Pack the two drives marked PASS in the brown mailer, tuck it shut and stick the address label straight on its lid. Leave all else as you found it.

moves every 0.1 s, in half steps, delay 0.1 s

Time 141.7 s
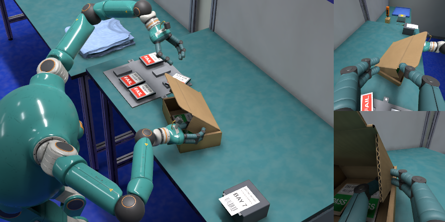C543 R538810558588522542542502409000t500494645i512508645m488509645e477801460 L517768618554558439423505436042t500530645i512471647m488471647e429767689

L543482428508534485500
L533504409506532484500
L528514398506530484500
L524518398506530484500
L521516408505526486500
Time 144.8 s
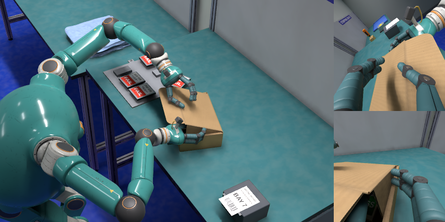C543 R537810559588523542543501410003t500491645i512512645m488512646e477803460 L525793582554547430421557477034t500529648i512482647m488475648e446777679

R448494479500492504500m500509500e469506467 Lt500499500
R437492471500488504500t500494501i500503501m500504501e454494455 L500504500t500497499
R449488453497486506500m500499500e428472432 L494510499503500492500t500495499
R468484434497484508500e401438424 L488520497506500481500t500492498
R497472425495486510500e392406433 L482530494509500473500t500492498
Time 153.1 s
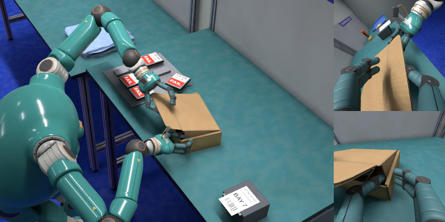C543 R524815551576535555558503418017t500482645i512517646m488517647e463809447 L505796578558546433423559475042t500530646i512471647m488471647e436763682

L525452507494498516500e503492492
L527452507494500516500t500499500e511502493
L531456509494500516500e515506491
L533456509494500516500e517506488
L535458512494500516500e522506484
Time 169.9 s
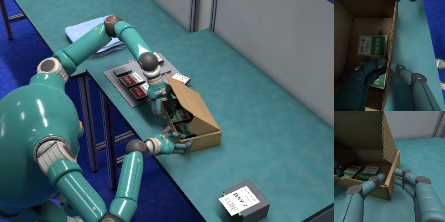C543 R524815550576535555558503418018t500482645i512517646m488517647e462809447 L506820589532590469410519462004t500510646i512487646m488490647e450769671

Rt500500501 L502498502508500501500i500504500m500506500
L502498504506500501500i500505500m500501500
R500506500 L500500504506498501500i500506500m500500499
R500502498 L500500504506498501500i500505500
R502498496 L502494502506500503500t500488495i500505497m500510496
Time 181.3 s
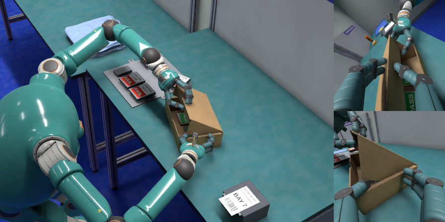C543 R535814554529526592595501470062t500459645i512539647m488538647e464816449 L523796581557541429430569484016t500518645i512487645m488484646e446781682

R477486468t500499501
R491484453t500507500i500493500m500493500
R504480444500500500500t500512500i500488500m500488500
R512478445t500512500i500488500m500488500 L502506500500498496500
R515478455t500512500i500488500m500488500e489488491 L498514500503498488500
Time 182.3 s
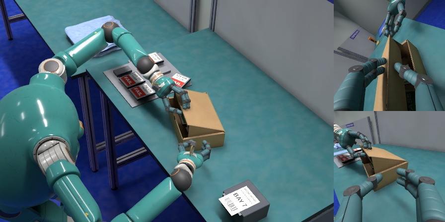C543 R533807537529526592595500470030t500476646i512523647m488523647e457812443 L521803580564534431443581487018t500519645i512486645m488483646e444786684

Rt500507498i500496499m500496499 L498524500500500504500t500502500i500498500m500498500
Rt500499500i500500501m500501500 L504514500496500524500t500503499i500496500m500497499e501466494
L508510501493500533500i500496500
Rt500497501i500501500 L508508501493500533500t500502500
L508510501495498530500m500499500
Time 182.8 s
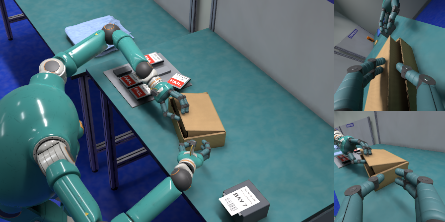C543 R533807537529526592595500470024t500479645i512521647m488520646e457812443 L520809580560538430435575485025t500523645i512483645m488479646e445784683

L506512501496498524500
Lm500501500
hold
Lm500503500
hold
R500500498498500498500 L502510500499500506500t500511501i500491501m500495501
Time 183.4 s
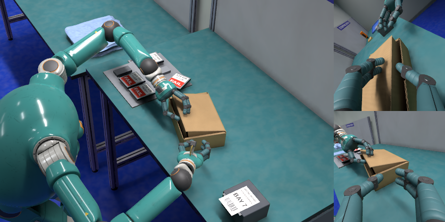C543 R533807537529526592595500470026t500478645i512521646m488520646e457812443 L520809580556543429427566483027t500523645i512482645m488476646e445782682

R496498498491498489500 L502508500498500516500t500515501i500488502m500491501
R490496499486496480500 L500508500495502526500t500517501i500488502m500490501
R488494499483494474500 L496508500495502534500t500517501m500492500
R486494499481494472500 L494508499494502538500t500517501i500496500m500498500
R484492498479496470500 L496506500492502537500t500516501
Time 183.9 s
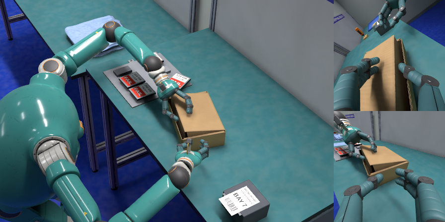C543 R531806537531531590595482474026t500478645i512521646m488520646e455808441 L520809580547550427416550480045t500530645i512470647m488467647e447783681

R486494499479496470500 L498504498492502537500
R486492499479494470500 L496502498492502537500i500501500m500501500e516504483
R484494496481494472500 L496502498492500537500t500495499i500504499m500504499
R484494496481494472500 L500504498492500537500t500488499i500506499m500507499
R486494499479494472500 L500502498493502529500t500485499i500506499
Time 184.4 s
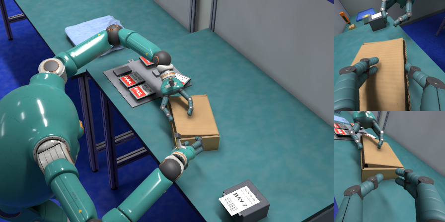C543 R527804536536538585587453484026t500478645i512521646m488520646e451803439 L520810580529557423404519478055t500540645i512470646m488466647e451786677

R486494499479494470500 L500512498496502516500t500491499i500503499
R486494499481494470500 L498518498t500501501i500495501m500499501
R484494496481496472500 L498520498m500497500
R484494496479496472500 L496522500t500497501i500503501m500504501
R486494499479494470500 L498522500i500505500m500504500
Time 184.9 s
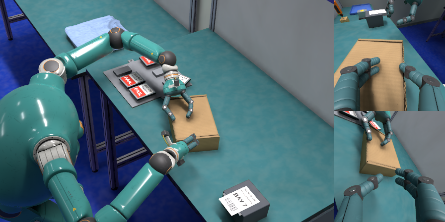C543 R524803535543542580573431497026t500478645i512521646m488520646e448799438 L519811580523557421403509478044t500532645i512470646m488470646e452787676

R488494499479494470500 L500514500504500504500m500504501
R488496497481494472500 L500496498508500505500t500495500i500505500m500504501
R486496497481496474500 L507474509512498501500t500495500i500505500
R488494499483496474500 L527454535517496496500t500495500i500505500m500505500
R488494499486496478500 L544448563521496492500t500495500i500505500m500506500
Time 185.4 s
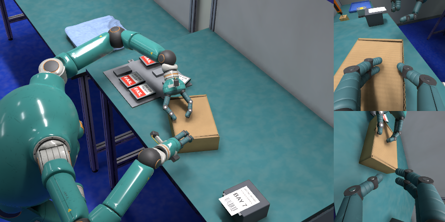C543 R520802534551544574551415515026t500478645i512521646m488520646e445798436 L520810580524561424403511478033t500525646i512477647m488472647e452785675

R492498499491498487500 L554460580521498492500t500495500i500505500m500506500
R498500500495498493500 L560470584521498490500t500495500i500505500m500506500
L562474587521496490500t500495500i500505500m500506500e504470482
R500500500 L556476578521496492500t500495500i500505500m500506500e506470477
L542482561517496494500t500495500i500505500m500506500e508484481
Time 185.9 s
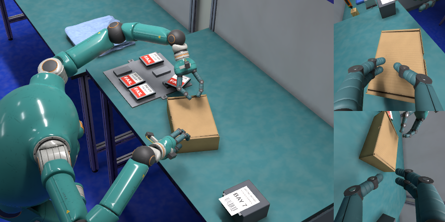C543 R519801534554544572541412523026t500478645i512521646m488520646e444799436 L534799601531572437405522479018t500517646i512484647m488480647e452777672

L526490537511498495500t500495500i500505500m500506500e505496488
L512496517t500495500i500505500m500506500e503496494
L504498504t500495500i500505500m500506500
Lt500495500i500505500m500506500
Lt500495500i500505500m500506500
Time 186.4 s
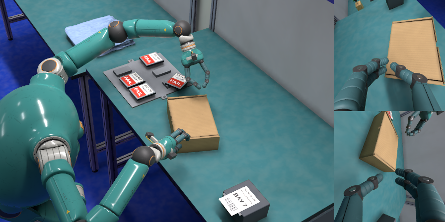C543 R519801534554544572541412523026t500478645i512521646m488520646e444799436 L540796610534575444406527479003t500510646i512491647m488488647e454774669

Lm500506500 B500499500
Lt500495498i500504498m500505498 B501496500
Lt500488494i500510495m500510495 B503492499
Lt500485492i500513494m500512494 B504487498
Lt500483490i500514493m500513493 B505482498
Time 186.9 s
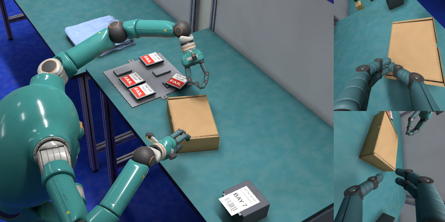C543 R519801533555544572541412523026t500478645i512521646m488520646e445799434 L541796609534575444406527479000t500504645i512496646m488495646e455774667

Lt500490495i500509497m500507497 B506477497
Lt500497499i500503499m500502499 B508474497
Lt500501500i500501500m500499500 B509470496
Li500500499m500499501 B509468496
Li500500499 B510465496
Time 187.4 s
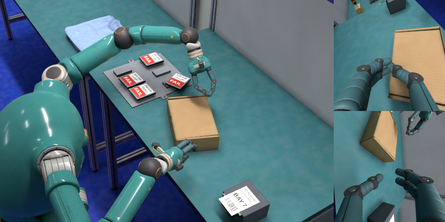C543 R525801520555544571541412522026t500478645i512521646m488520646e450799422 L548797596534575443406527480000t500504645i512497646m488496646e462774655

Li500501499m500501500 B510463496
B511462496
B511463495
B511463495
B510463496
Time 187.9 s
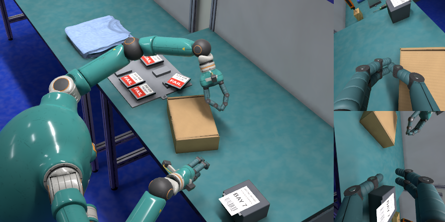C543 R534801500556544570541412522026t500478645i512521646m488520646e457799403 L558797575533575443406527482000t500504644i512496646m488495646e473774636

B510464496
B509467496
B509470496
B508473497
Li500502500 B507477497
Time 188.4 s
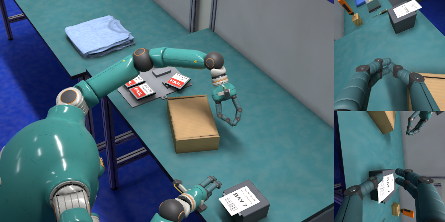C543 R542801480557544569542412521026t500478645i512521646m488520646e463799385 L567797555532575443405527483000t500504644i512496646m488495646e483774618

B505481498
B504485498
Lt500498499 B503490499
B502495499
hold
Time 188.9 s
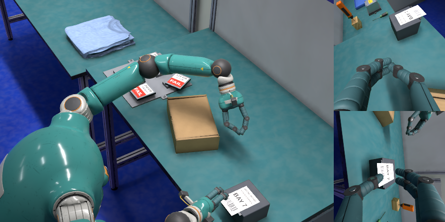C543 R547801470558544569542412521026t500478645i512521646m488520646e467799375 L572797544531575442405527484000t500504644i512496646m488495646e489774608

hold
hold
hold
R502504500 L500500502
R503516506500496500500 L490500515
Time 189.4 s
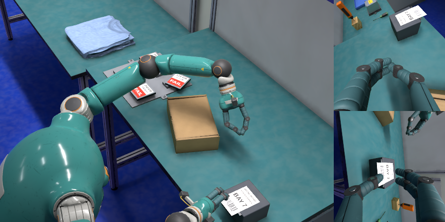C543 R546801470558544569542412521026t500478645i512521646m488520646e467799375 L572797545531575442405527484000t500504644i512496646m488495646e489774608

R507530513500494500500 L481502532
R505540511500492500500 L466502557
R501542506502492500500 L454504576500502500500
R500530502 L447504585
R500516500500498500500 L447504587500502500500
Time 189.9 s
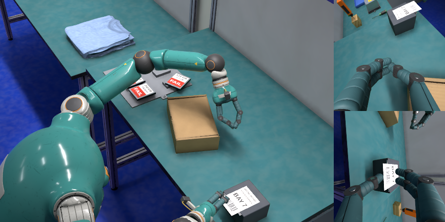C543 R547808472554543572541411522026t500478645i512521646m488520646e468802376 L565797556531575442405528484000t500504644i512496646m488495646e482776618

R500506500 L447502587498502500500e438504560
L447504589498504500500e436502554
L447506589
L447506587
L449504587500502502500
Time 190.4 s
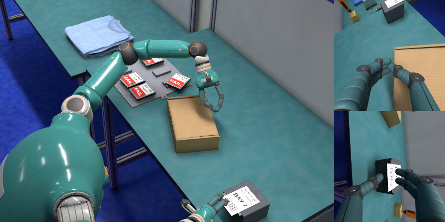C543 R547811472553543573541411523026t500478645i512521646m488520646e467804375 L551799579531575441405528486000t500504644i512496646m488495646e465777634

L452504582
L461502564500502500500
L473502544
L488500521
hold
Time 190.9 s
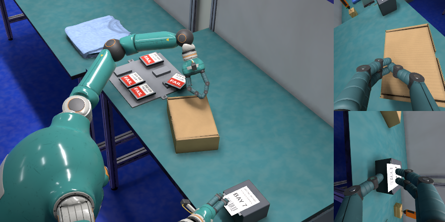C543 R547811472554543573541411523026t500478645i512521646m488520646e468803375 L539799598530574440405528487000t500504644i512496646m488495646e451779641

hold
hold
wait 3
L500500502
R500500502
hold
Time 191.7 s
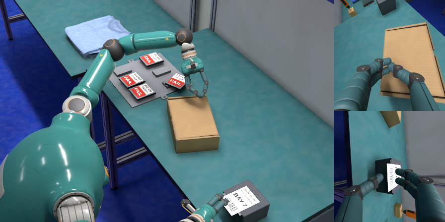C543 R547811472554543573541411523026t500478645i512521646m488520646e468803375 L539799599530575440405528487000t500504644i512496646m488495646e451779641

hold
hold
R506510503
R512520505
R519518508
R523514512t500504500i500497500m500497500e521478508
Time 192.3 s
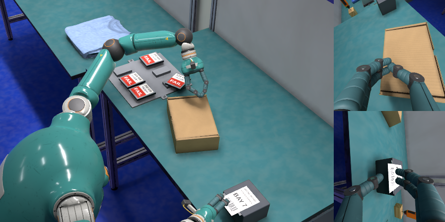C543 R549813473554543573541411523026t500478645i512521646m488520646e468803376 L539799599530574440405528487000t500504644i512496646m488495646e451779641

R525508513t500505500i500496500m500496500
R521502512
Rt500505500i500496500m500496500
R504500502t500505500i500496500m500496500
R500500500i500496500m500496500
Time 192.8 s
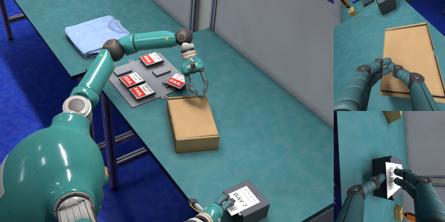C543 R554814476554543573541411523017t500483645i512517646m488517646e473800378 L539799599530575440405528487000t500504644i512496646m488495646e451779641

R500498500t500505500i500496500m500496500
R500496500t500505500i500496500m500496500
Rt500505500i500496500m500496500
R500498500t500505500i500496500m500496500
Rt500504500i500496500m500496500
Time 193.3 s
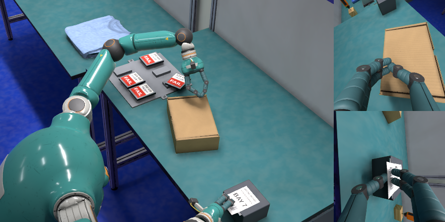C543 R554814476554543573541411523003t500491645i512511646m488511646e473800378 L539799599530574440405528487000t500504644i512496646m488495646e451779641

Ri500496500m500501500
Ri500496500
R500500500t500501499i500501500m500498499
R502490500t500509496i500494497m500491497 L499506506
R502478502t500518490i500487494m500484494 L497510514
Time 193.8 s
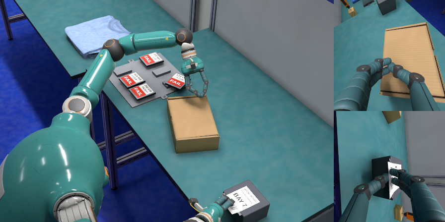C543 R554814476554543573541411523000t500493646i512508647m488512647e473800378 L539799599530574440405528487000t500504644i512496646m488495646e451779641

R500464500t500524486i500482491m500481492 L496512518
R496454498i500482491m500482492 L496510516
R496442496t500520488i500482491e502470504 L499508510
R498434500e505466507
R495430514t500514492i500485493m500488495 L500500500
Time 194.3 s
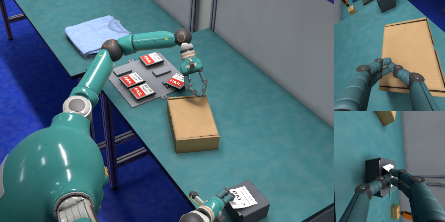C543 R554804475554543572541412523000t500497644i512507646m488507646e474796379 L538802602530574440405528487000t500504644i512496646m488495646e450780642

R489436531500502502500t500513493i500486493m500490495
R482456562500506502500e557504530
R475484590500508502500t500513493e584526545
R471496606500510500500
R469498607500510500500
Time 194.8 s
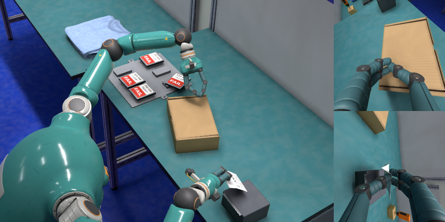C543 R549791490556545570543412521000t500497644i512507646m488507646e491795389 L538802602530575440405528487000t500504644i512496646m488495646e450780642

R469498607500510500500
R469498607500510500500
R469498605500510500500
R469500605500510500500
R469500605500510500500
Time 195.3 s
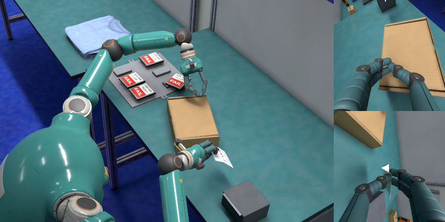C543 R542791516562545564545412518000t500497644i512507646m488507646e511797411 L538802602530575440405528487000t500504644i512496646m488495646e450780642

R469500605500510502500
R469500603500510502500e533476630
R469502603500510500500e519472631
R469502605500510500500e509476628
R469502605500510500500e497478630
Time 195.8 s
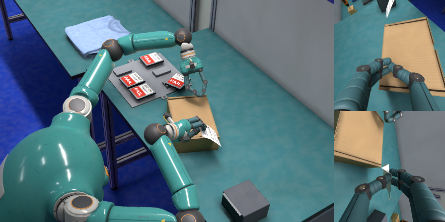C543 R534791543568545558547413514000t500497644i512507646m488507646e522792446 L538802602530575440405528487000t500504644i512496646m488495646e450780642

R469500603500510500500e488480623
R469500603500510500500t500512494m500489495e478478616 Li500502499
R469500603500510500500e468478613
R472502600500510502500e461480603 Le500492498
R478502578500508502500t500514492i500484492m500487494
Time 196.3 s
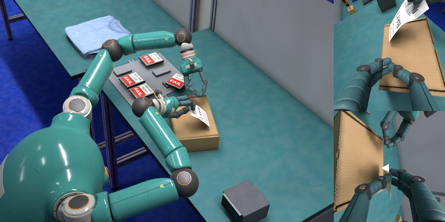C543 R525791574573546550549413509000t500497644i512507646m488507646e515785484 L538802602530575440405528487000t500504644i512497646m488495646e450779642

R485500553t500517491i500482491m500486493
R491500525t500515491i500483491
R499500506502500498500t500512494i500485493m500489495
hold
R500500498
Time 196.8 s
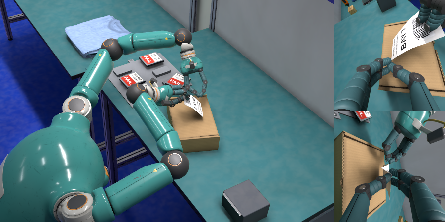C543 R522791584574546548549413507000t500497644i512507646m488507646e512784492 L538802602530574440405528487000t500504644i512497646m488495646e449779642

R500502500500500502500
R500514500496498504500
R500528498491496507500
R500542496489494511500
R500550496489492513500 L500502498
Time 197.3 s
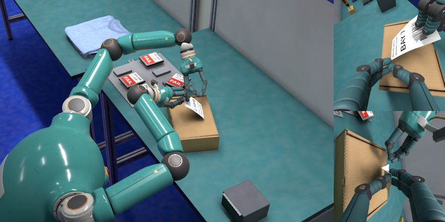C543 R522796583572551548552415511000t500496644i512507646m488507646e512787491 L538802602530574440405528487000t500504644i512497646m488495646e449779642

R498548496490494519500 L502506484
R496542498492496523500 L501510466
R496536500494498523500e502514498 L502516444
R498530500496500522500 L502522436
R500522498498500518500 L503524452
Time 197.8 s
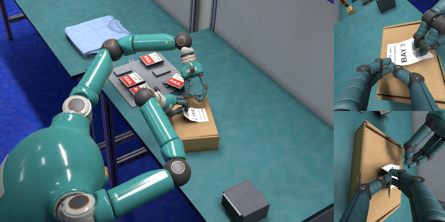C543 R521807583559566546566427520000t500497644i512507646m488507646e513792490 L539805594530575440405528487000t500504644i512497646m488495646e451779642

R500524498498500516500i500484492m500488495 L503522474i500501499
R502520502t500514493i500481490m500487494 L501520488
Rt500515491i500478488m500486493 L500522496
Rt500517490i500477488m500485492 L500520498i500501500
L498524498m500501500
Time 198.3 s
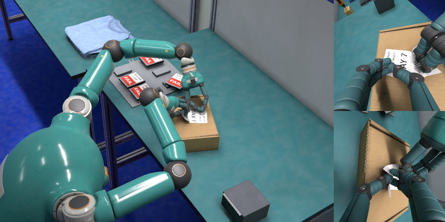C543 R521809582554571546572433519000t500498644i512508646m488506646e514794490 L539809588530574440405528487000t500504644i512496646m488496646e451780642

Rt500516491 L500526498t500490496i500508497m500507498
Lt500482490i500515493m500514494
Lt500479487i500518490m500517492
Li500517491
L500520502t500482489
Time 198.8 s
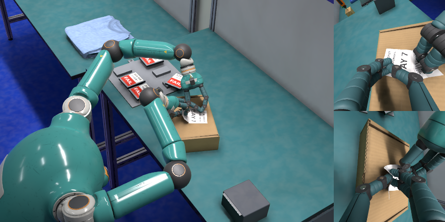C543 R521809582554571546572433519000t500498644i512508646m488506645e514794490 L539810587531574440405530487000t500500643i512498646m488496644e451781642

L498514504501502506500
R500512504 L497506508501502508500
L494502521t500488493i500512494m500512496
L486500535t500494496i500507497m500506498
L481498548500500502500t500501500i500501500m500500501
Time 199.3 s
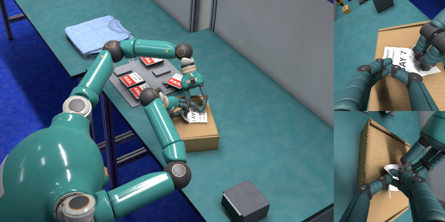C543 R521809582554571546572433520000t500498644i512508646m488506645e514794490 L538810589528575441404527488000t500500643i512498645m488497645e451781642

L481498552m500501500
L483504545t500490495i500508496m500508497
L489508531t500483490i500514492m500513493
L494514516t500482490i500515492m500514493
R502508502 L499518506t500485491i500513493m500512493
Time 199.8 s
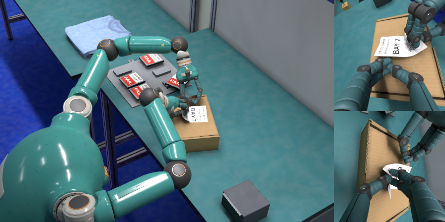C543 R521810582554571546572433520000t500498644i512507645m488506645e514794490 L534810600528575441404526488000t500501643i512498646m488497645e445781644

R504504502 L500522504t500485491i500514493m500513494
R508496503 L500528504t500485491m500512494
R512490503 L500530504t500483490i500515492m500514493
R512486503 Lt500489493i500511495m500509496
R514484501498500500500t500513492i500485491m500487494 Lt500494497i500506497m500505499
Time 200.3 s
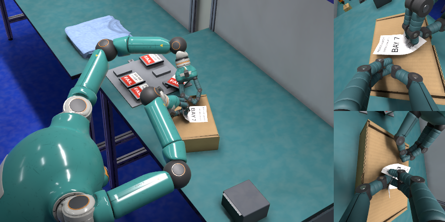C543 R522808582553571546572434520000t500498644i512503644m488506645e514793490 L533811600529574440405528488000t500500643i512498645m488497644e444781645

R516484502t500509496i500489494m500491496 Lt500501500i500501499m500500501
R518484502 Lt500503501i500499500m500498502
R520484504
R520484504 Lt500502500
R520484502 Lm500498502
